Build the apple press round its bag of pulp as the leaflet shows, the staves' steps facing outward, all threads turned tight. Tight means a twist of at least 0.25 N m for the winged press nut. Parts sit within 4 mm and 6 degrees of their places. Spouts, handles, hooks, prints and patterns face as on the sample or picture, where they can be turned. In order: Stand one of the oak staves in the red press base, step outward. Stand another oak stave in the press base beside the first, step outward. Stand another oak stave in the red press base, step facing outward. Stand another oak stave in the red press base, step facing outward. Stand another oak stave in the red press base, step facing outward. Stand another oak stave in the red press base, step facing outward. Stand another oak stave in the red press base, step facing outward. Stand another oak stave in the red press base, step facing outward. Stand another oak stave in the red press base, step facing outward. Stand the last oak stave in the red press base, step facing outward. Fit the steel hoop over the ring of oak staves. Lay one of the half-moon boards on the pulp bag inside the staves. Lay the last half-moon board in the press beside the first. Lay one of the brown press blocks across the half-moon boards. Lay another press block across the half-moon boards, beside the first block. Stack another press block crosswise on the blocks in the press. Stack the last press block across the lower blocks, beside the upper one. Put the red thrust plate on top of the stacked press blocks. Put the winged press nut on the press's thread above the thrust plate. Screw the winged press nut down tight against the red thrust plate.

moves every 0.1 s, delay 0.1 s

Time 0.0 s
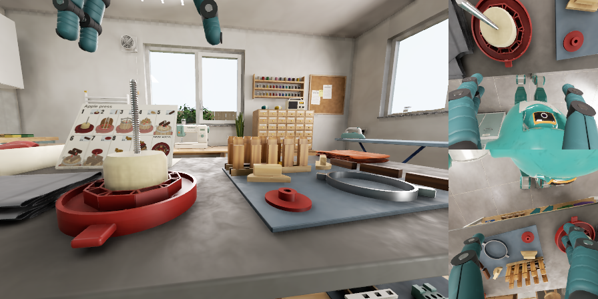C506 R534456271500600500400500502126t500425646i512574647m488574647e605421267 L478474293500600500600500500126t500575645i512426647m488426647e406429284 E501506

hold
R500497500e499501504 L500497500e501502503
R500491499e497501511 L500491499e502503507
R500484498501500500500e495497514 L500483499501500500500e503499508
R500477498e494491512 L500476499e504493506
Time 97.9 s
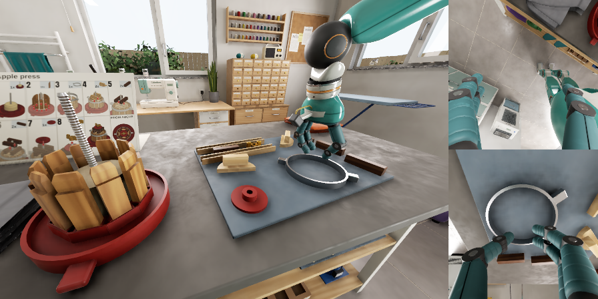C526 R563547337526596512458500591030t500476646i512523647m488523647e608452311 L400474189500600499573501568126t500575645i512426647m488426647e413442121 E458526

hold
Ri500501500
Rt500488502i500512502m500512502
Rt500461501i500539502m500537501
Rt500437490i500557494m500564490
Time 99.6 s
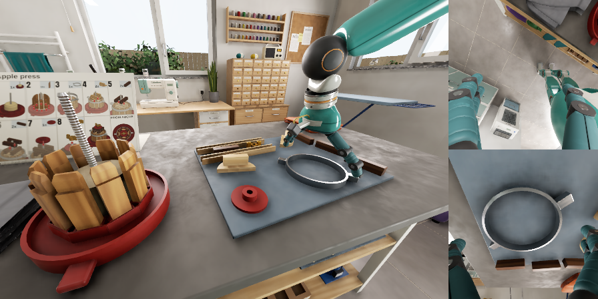C526 R562553336526596512458500591126t500404631i512592634m488594633e606455313 L400474189500600499573501568126t500575645i512426647m488426647e413442121 E458526

R500520500t500503503m500497502
R500514500t500500501i500500501m500499500e495503505
R500507500501499500500t500501501i500496502m500496502
Rt500501501i500500501m500499500
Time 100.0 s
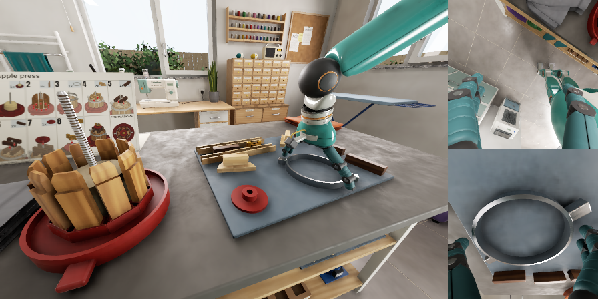C526 R562559336526596512457500591126t500406633i512591635m488591635e604457316 L400474189500600499573501568126t500575645i512426647m488426647e413442121 E458526

Rt500505503i500496502m500496503
Rt500510506i500493504m500493505
Rt500505504i500494504m500496504
Rt500509507i500490507m500490507
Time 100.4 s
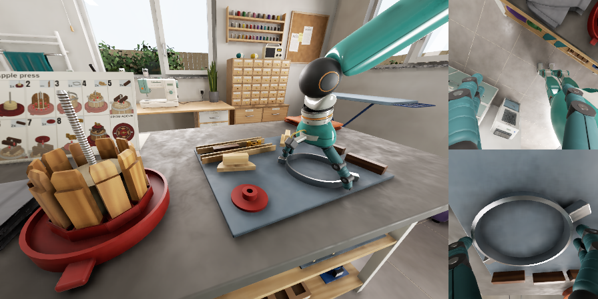C526 R562559336526596513457500590126t500414638i512585639m488585639e604457316 L400473189500600499573501568126t500575645i512426647m488426647e413442121 E458526

Rt500507506i500492506m500490507
Rt500510507i500490507m500488507
Rt500504502i500499500m500497501
Rt500517506i500489503m500487504
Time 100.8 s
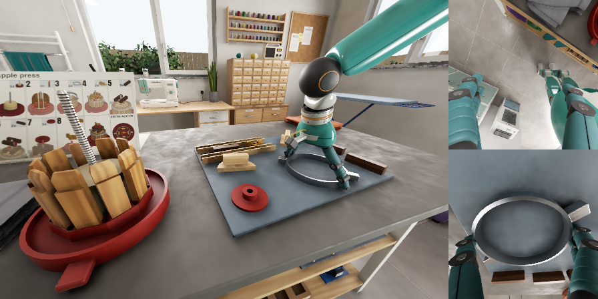C526 R562558336526596513457500590126t500416641i512581643m488582643e604457316 L400473189500600499573501568126t500575645i512426647m488426647e413442121 E458526

Rt500531509i500479506m500476507
Rt500536509i500474507m500471508
Rt500536510i500474508m500470509
Rt500535509
Rm500469509
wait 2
R500494500
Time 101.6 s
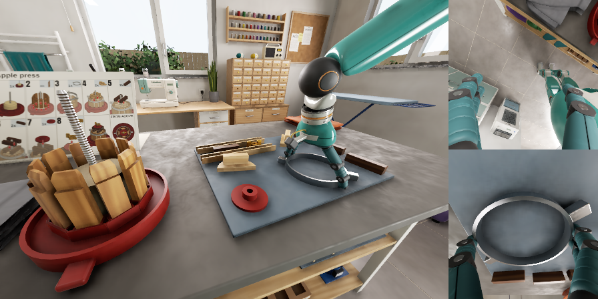C526 R562558336526596513457500590126t500419642i512579643m488581642e604457316 L400473189500600499573501568126t500575645i512426647m488426647e413442121 E458526

R500486500
R500471501
R499457499500499500500
R493446497500496500500
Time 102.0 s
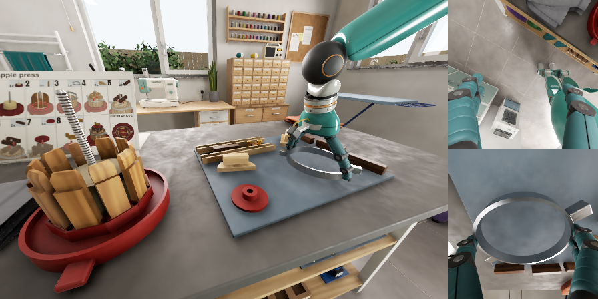C526 R562547336526596513457500590126t500419642i512579643m488581642e608452311 L400473189500600499573501568126t500575645i512426647m488426647e413442121 E458526

R485443495500493500500
R473447492500491500500
R462454489500490500500
R452464486500489499500
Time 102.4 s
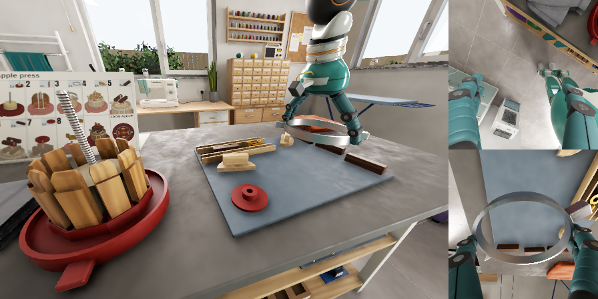C526 R551525333523596516445499584126t500419642i512579643m488581642e608448310 L400473189500600499573501568126t500575645i512426647m488426647e413442121 E458526

R446473485500489499500t500534509m500468509e461504530
R443479484499489500500
R442480483500490500500
R442482482500490500500
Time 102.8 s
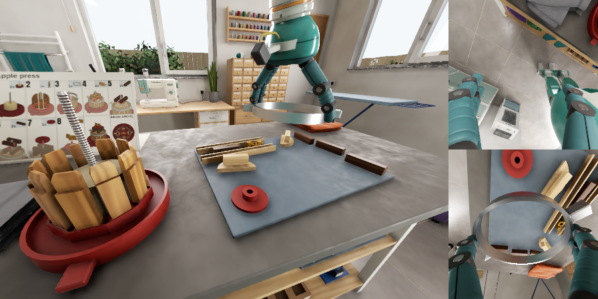C526 R528515326521596520433500574126t500419642i512579643m488581642e589451323 L400474189500600499573501568126t500575645i512426647m488426647e413442121 E458526

R442481483500489500500
R443482484500489500500
R442482483500489500500e441496508
R443481483500489500500e442493502
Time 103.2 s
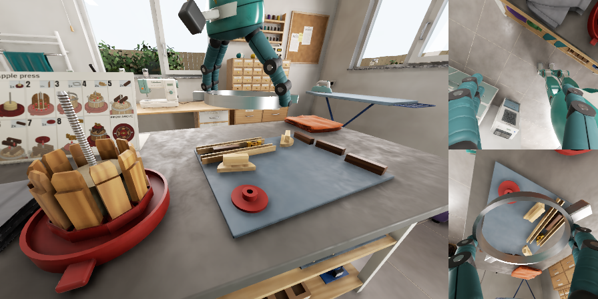C526 R502508319518596523422500562126t500419642i512579643m488581642e563451329 L400474189500600499573501568126t500575645i512426647m488426647e413442121 E458526

R443481483500489500500e444483494
R443482483500489500500e445482490
R442481483500489501500t500533509m500467509e447480485
R443482483500489501500e450482481
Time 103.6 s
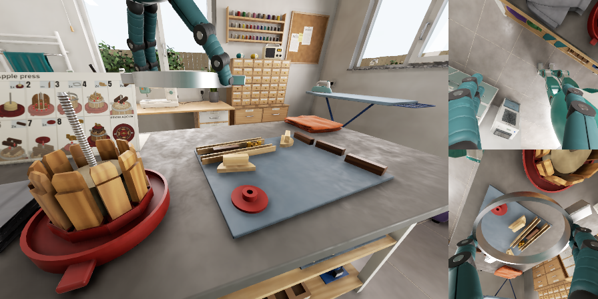C526 R478500312515596525412501548126t500419642i512579643m488581642e538444325 L400474189500600499573501568126t500575645i512426647m488426647e413442121 E458526

R443480484501490501500e451485477
R443483483500490500500e450493475
R444489484500492500500e452499474
R452498486500494501500e460503476
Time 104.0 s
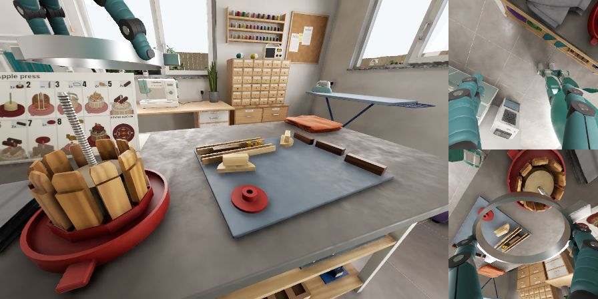C526 R453494305511596527407501536126t500419642i512579643m488581642e517440314 L400474189500600499573501568126t500575645i512426647m488426647e413442121 E458526

R464509490e469507481
R480515495501499501500
R493514498
R499508500
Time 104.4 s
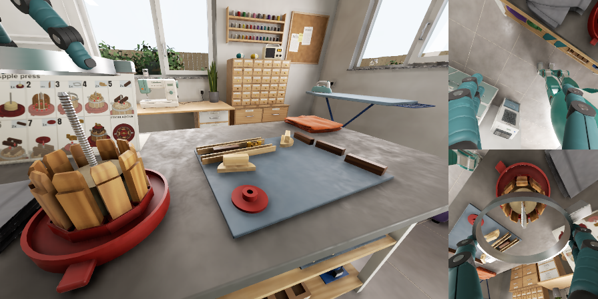C526 R442499302510596527406500533126t500419642i512579643m488581642e508443309 L400474189500600499573501568126t500575645i512426647m488426647e413442121 E458526

hold
hold
hold
R500505500501500500500
R500515500502500499500
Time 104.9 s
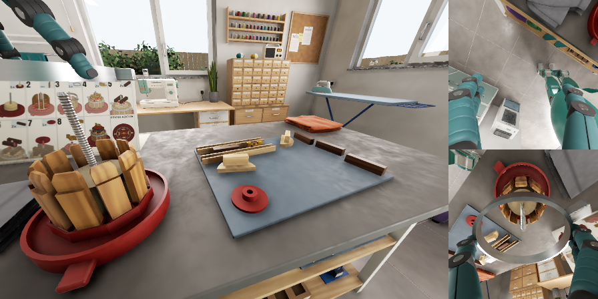C526 R442500302509596528406500533126t500419642i512579643m488581642e508444309 L400474189500600499573501568126t500575645i512426647m488426647e413442121 E458526

R499530499
R499541500502500499500t500532508m500466509
R500547500
R500545500e496521502
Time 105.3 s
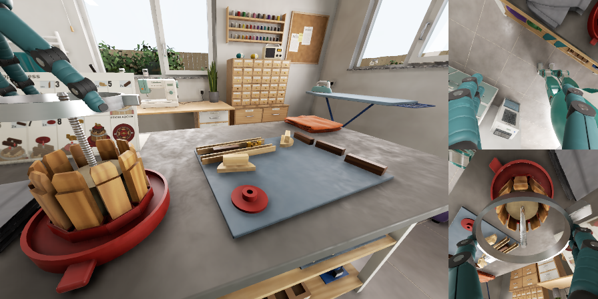C526 R442514303511595530406500533126t500419642i512578643m488581642e505453310 L400474189500600499573501568126t500575645i512426647m488426647e413442121 E458526

R500535500e497516502
R500523499e498511501
R500516499
R500512500
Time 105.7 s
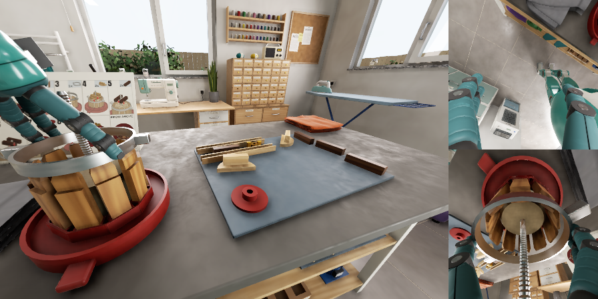C526 R442528302511595531406500533126t500418641i512578644m488580643e504458310 L400474189500600499573501568126t500575645i512426647m488426647e413442121 E458526

R500512500
R500510500
R500505500
hold
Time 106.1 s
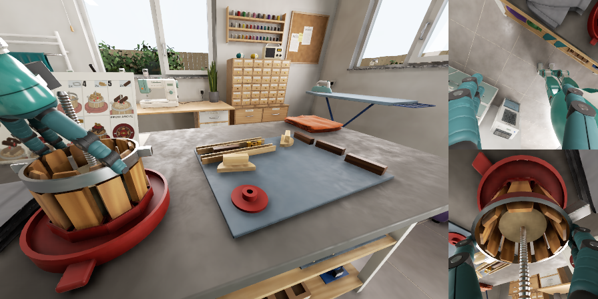C526 R442533302511595531406500533126t500418641i512578644m488580643e504461310 L400474189500600499573501568126t500575645i512426647m488426647e413442121 E458526

hold
R500501500t500525509i500482506m500476508
Rt500508503i500494502m500492503
Rt500499500i500501500m500501500
Rt500498499i500502499m500502499
Rt500497498i500503498m500503498
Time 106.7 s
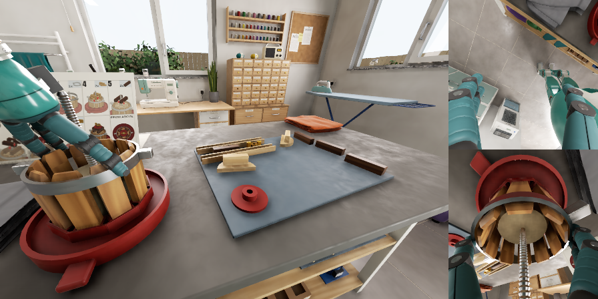C526 R442534303510595531406500533126t500415640i512581642m488583642e504461310 L400474189500600499573501568126t500575645i512426647m488426647e413442121 E458526

Rt500497497i500504497m500504497
Rt500490492i500512492m500511492
Rt500493494i500510493m500508493
Rt500496497i500506496m500504497
hold
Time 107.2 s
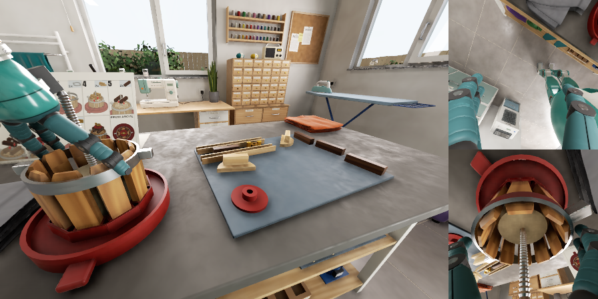C526 R442534303511595531406500533126t500408633i512590636m488591635e504461310 L400474189500600499573501568126t500575645i512426647m488426647e413442121 E458526

Rt500501501
hold
R500499500
R500495500
R500489500
R500478500
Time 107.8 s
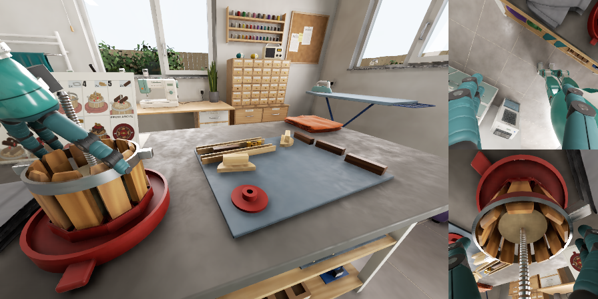C526 R442532302511595531406500533126t500408634i512590636m488590636e504460310 L400474189500600499573501568126t500575645i512426647m488426647e413442121 E458526

R500468500
R500458500
R501453499e505473497
R500455500e504474495
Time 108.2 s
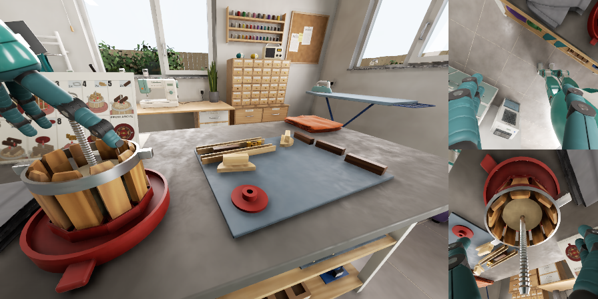C526 R442517302510595531406500533126t500409634i512590636m488590636e506451310 L400474189500600499573501568126t500575645i512426647m488426647e413442121 E458526

R500463500e503480495
R500475500
R500485500
hold
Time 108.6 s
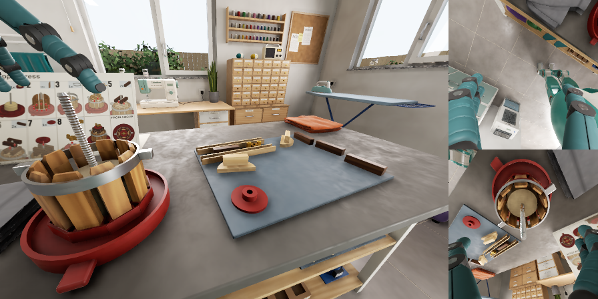C526 R442504302511595530406500533126t500409634i512590636m488590636e506445308 L400474189500600499573501568126t500575645i512426647m488426647e413442121 E458526

R500498500
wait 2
Rt500501501
Rt500505504i500496503m500496503
Rt500510508i500490507m500490507
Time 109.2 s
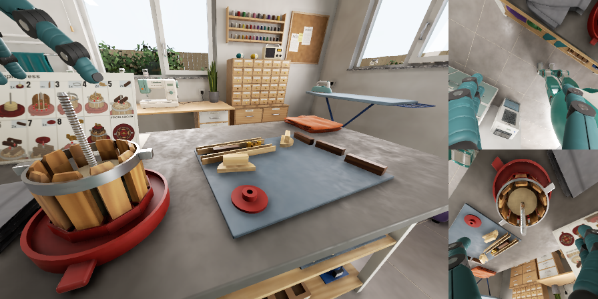C526 R442503302511595531406500533126t500410635i512590636m488590636e507445308 L400474189500600499573501568126t500575645i512426647m488426647e413442121 E458526

Rt500514510i500486510m500486510
Rt500512508i500487508m500487508
hold
Rt500504502
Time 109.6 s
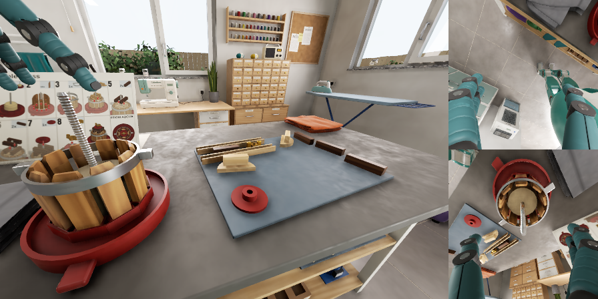C526 R442503302511595531406500533126t500423645i512576645m488576646e507445308 L400474189500600499573501568126t500575645i512426647m488426647e413442121 E458526

Ri500498501
hold
R500496500t500509500i500490501m500491501
R500490500500499500500t500512500i500487501m500487501
R506483503500496500500i500488500m500488500
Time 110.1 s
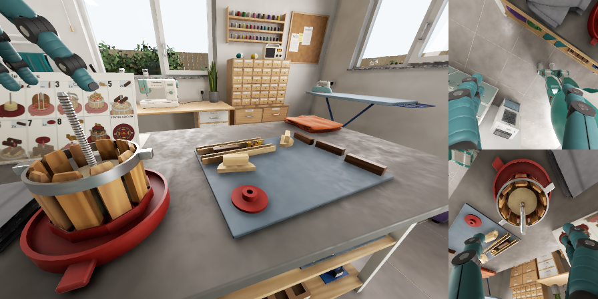C526 R442501302511595531405500532118t500432646i512566647m488567647e507444308 L400474189500600499573501568126t500575645i512426647m488426647e413442121 E458526

R515477508499492500500t500508499i500490499m500490499
R526482514499485500500t500507499i500490499m500490499
R538495520499476500500t500506500i500489500m500489500
R545509525500469499500t500506500i500488500m500488500e559502532
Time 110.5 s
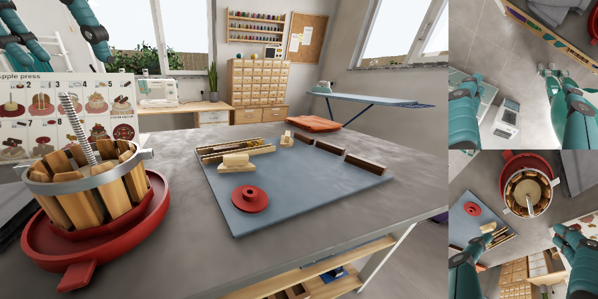C526 R453494308503595531401500510095t500442646i512554646m488554646e520441316 L400474189500600499573500568126t500575645i512426647m488426647e413442121 E458526

R547517526500466499500t500507500i500487500m500488500e565507529
R546521525499465499500t500508500i500488500m500488500e567512524
R545523524499464498500t500508500i500488500m500488500
R545523525500464498500t500508500i500488500m500488500
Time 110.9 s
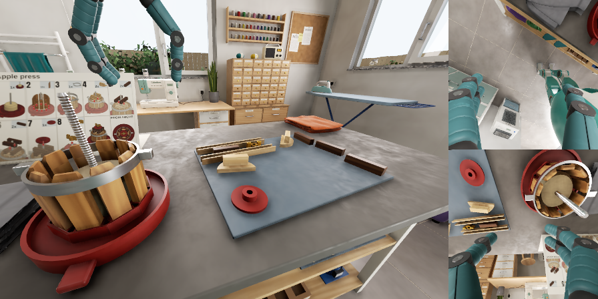C526 R472503319489595528409501459074t500450646i512540646m488541647e549446327 L400474189500600499573500568126t500575645i512426647m488426647e413442121 E458526

R545522525500465499500t500509500i500488500m500488500
R546523525500465499500t500509500i500488500m500488500
R546523526500464498500t500509500i500489500m500488500
R545524526500464498500t500511500i500495500m500495500
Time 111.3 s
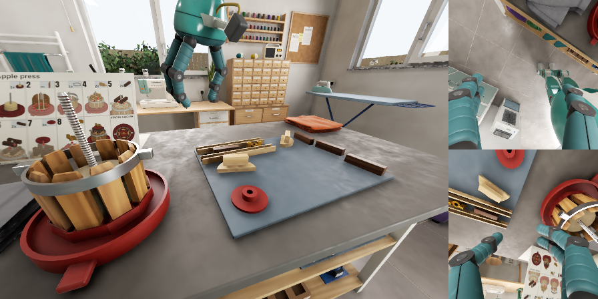C526 R491513329477596519442502419050t500460646i512527647m488527647e578451326 L400474189500600499573500568126t500575645i512426647m488426647e413442121 E458526

R544525525501464498500t500512500i500495500m500495500
R542529523501464499500t500512500
R538535522501464499500t500502500i500499500m500499500
R530539518501470499500t500508498i500492498m500492498
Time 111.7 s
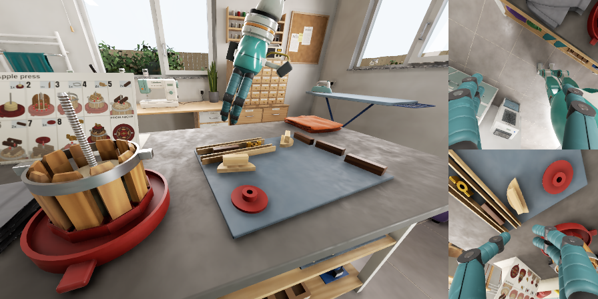C526 R509526339472596505491503400034t500472646i512522647m488523647e596454319 L400474189500600499573500568126t500575645i512426647m488426647e413442121 E458526

R520541512501479499500t500504500i500499500m500499500e505506499
R511536506501488499500t500509498i500495499m500495499
R504525503t500517495i500490497m500489497
R501513501t500501501i500503501m500502501
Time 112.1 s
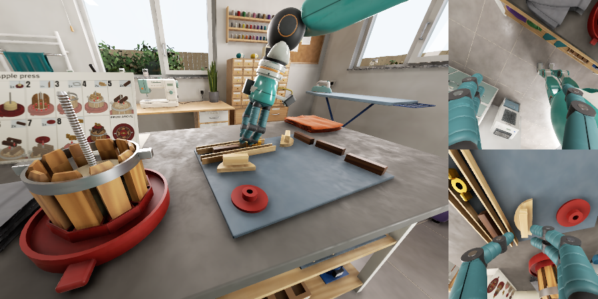C526 R515540342472596500511503401020t500480644i512517645m488517645e597456320 L400474189500600499573501568126t500575645i512426647m488426647e413442121 E458526

R500505500500500500500
Rt500492503m500508502
hold
hold
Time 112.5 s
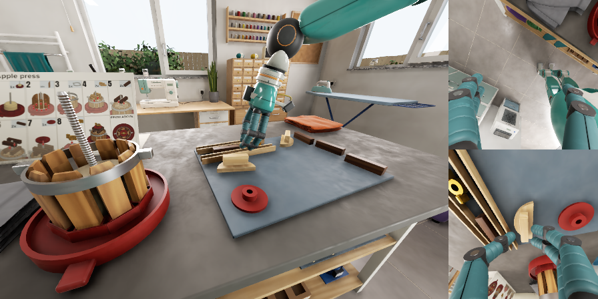C526 R515541342472596500511503401027t500478646i512521647m488521647e597457320 L400474189500600499573501568126t500575645i512426647m488426647e413442121 E458526

R500505500
R500511499
R500517499
R499520500
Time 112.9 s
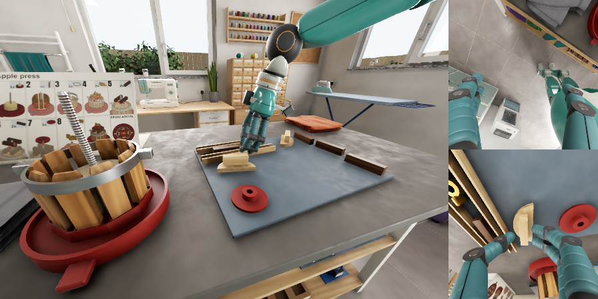C526 R515545342472596500511503401028t500477646i512522647m488522647e596459321 L400474189500600499573501568126t500575645i512426647m488426647e413442121 E458526

R500519500
R500514500
R501507500
hold
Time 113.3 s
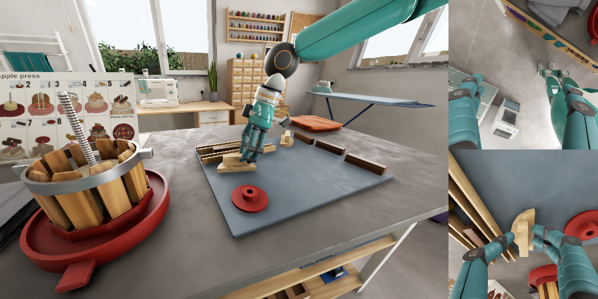C526 R515552342472596500511503401028t500477646i512522647m488522647e595461322 L400474189500600499573501568126t500575645i512426647m488426647e413442121 E458526

hold
Rt500505500i500495500m500496500
Rt500512500i500488500m500488500
Rt500505499i500496499m500496499
Rt500502500i500497500m500497500
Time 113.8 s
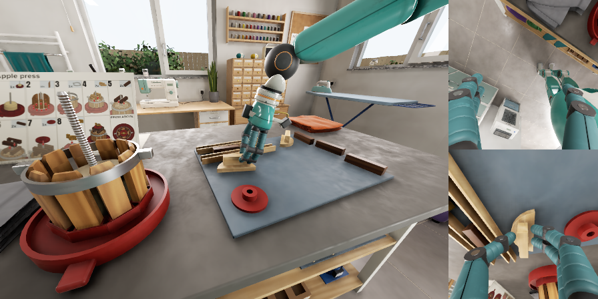C526 R515552342472596500511503401016t500483646i512516647m488516647e595461322 L400474189500600499573501568126t500575645i512426647m488426647e413442121 E458526

Rt500505498i500496498m500497499
Rt500513496i500490497m500490497
Rt500519492i500485495m500485495
Rt500520491i500484494m500484494
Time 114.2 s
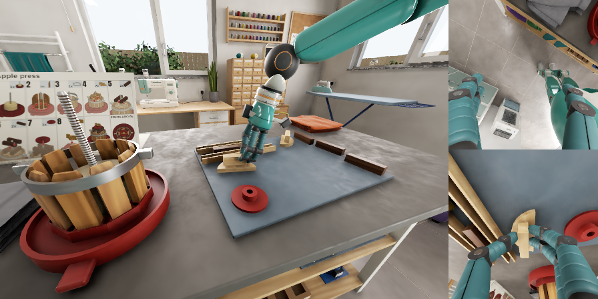C526 R515552342472596500511503401013t500485645i512515647m488515647e595461322 L400474189500600499573501568126t500575645i512426647m488426647e413442121 E458526

Rt500519491
hold
hold
R500494500
R499486500
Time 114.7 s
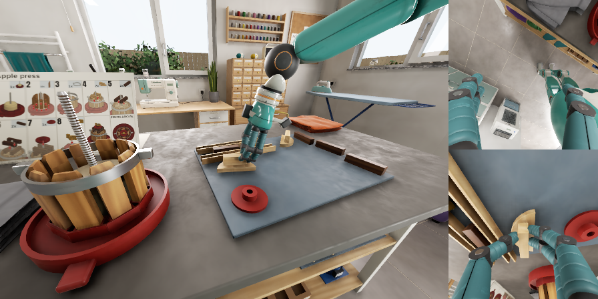C526 R515551342472596500511503401012t500485645i512515647m488515647e595461322 L400474189500600499573501568126t500575645i512426647m488426647e413442121 E458526

R495472499
R490462496500499500500
R478456491500498500500
R467455486500497500500
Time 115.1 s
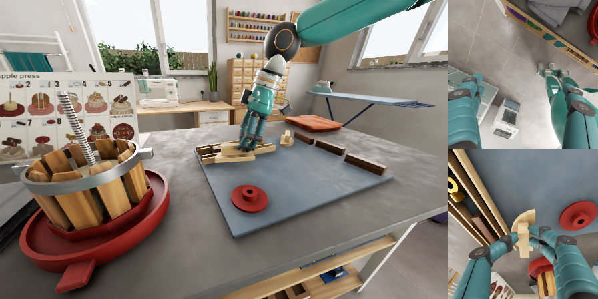C526 R512538341472596500512504401012t500485645i512515647m488515647e595457321 L400474189500600499573501568126t500575645i512426647m488426647e413442121 E458526

R457460483500496500500e471494512
R451465481500496500500e463494514
R449469480499496500500e457496514
R449470480500496500500e454496512
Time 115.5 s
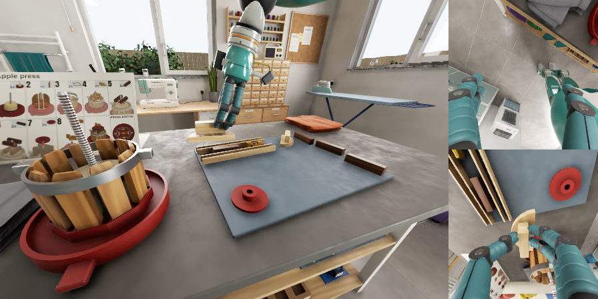C526 R493522333472596499517504402012t500485645i512515647m488515647e580455326 L400474189500600499573501568126t500575645i512426647m488426647e413442121 E458526

R449472480500496500500e452495510
R448472480500496500500e450494506
R448472479500496500500e448493503
R448474479500496501500e448492499
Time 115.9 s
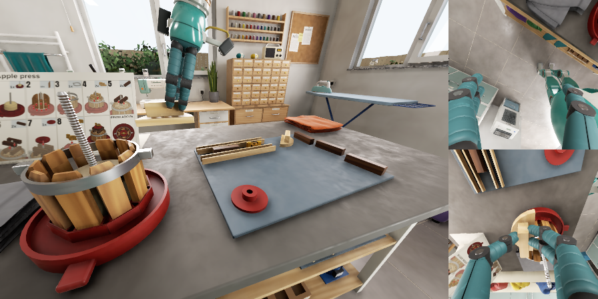C526 R471510325473596497523503403012t500485645i512515647m488515647e558452329 L400474189500600499573501568126t500575645i512426647m488426647e413442121 E458526

R452489480500496500500e450498497
R456500483500497501500e456502494
R469518488500498501500e469509496
R482531493
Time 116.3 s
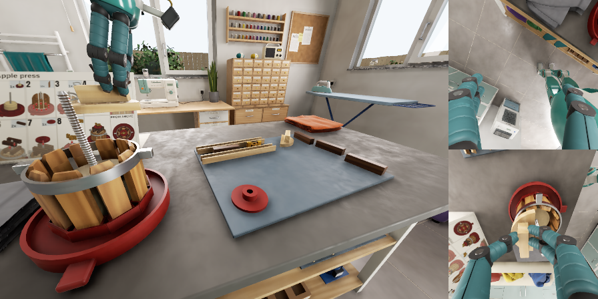C526 R451506317473596495528503404012t500485645i512515647m488515647e540452327 L400474189500600499573501568126t500575645i512426647m488426647e413442121 E458526

R493530498
R498518500
R500509500
R500504500500499500500
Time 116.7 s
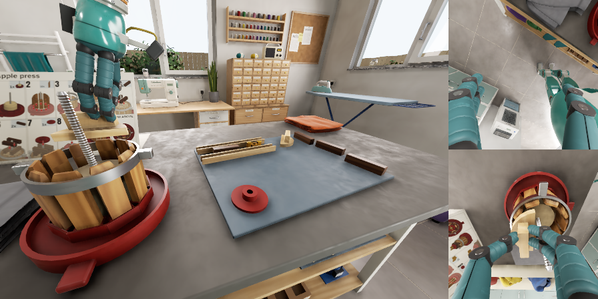C526 R448517316473596495529504404012t500485645i512515647m488515647e538457328 L400474189500600499573501568126t500575645i512426647m488426647e413442121 E458526

R500500500
hold
R500500499
R499503496500500501500
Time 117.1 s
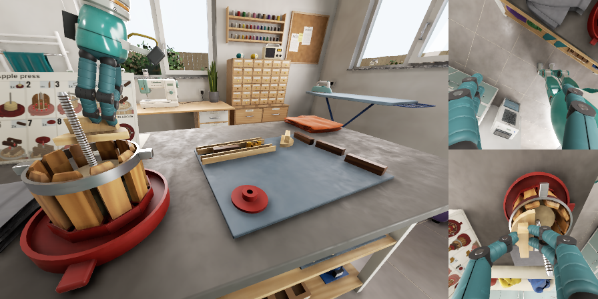C526 R448517316473596495530504405012t500485645i512515647m488515647e538457328 L400474189500600499573501568126t500575645i512426647m488426647e413442121 E458526

R498506492
R498512493501500501500
R499517496
R500519498
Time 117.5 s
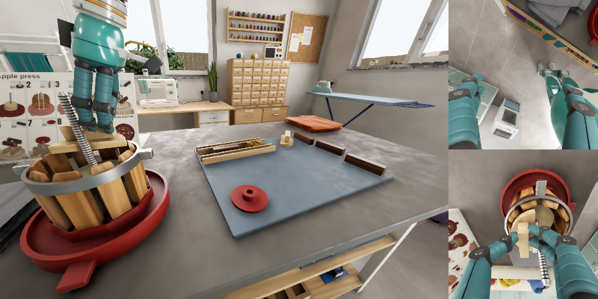C526 R447522313471596496530505405012t500485645i512515647m488515647e537460328 L400474189500600499573501568126t500575645i512426647m488426647e413442121 E458526

R500519500
R500516500
R500513500e499503500
R500507500t500518492m500484493
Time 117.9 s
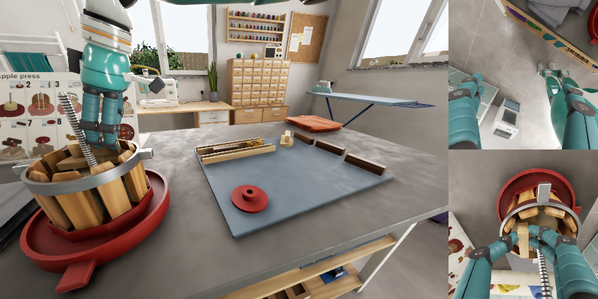C526 R447529313472596496530505405012t500485645i512515647m488515647e537463328 L400474189500600499573501568126t500575645i512426647m488426647e413442121 E458526

R500502500
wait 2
Rt500514494i500488496m500488495
Rt500505499i500496499m500496499
Rt500499500i500501500m500501500
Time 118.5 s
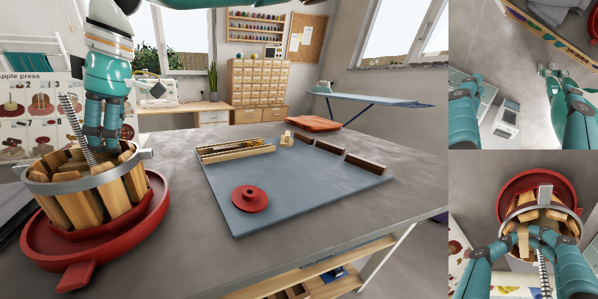C526 R447530313471596496530505405013t500485645i512515647m488515646e536463328 L400474189500600499573501568126t500575645i512426647m488426647e413442121 E458526

Rt500498500i500502500m500502500
Rt500497500i500503500m500503500
Ri500503500
Rt500498500m500502500
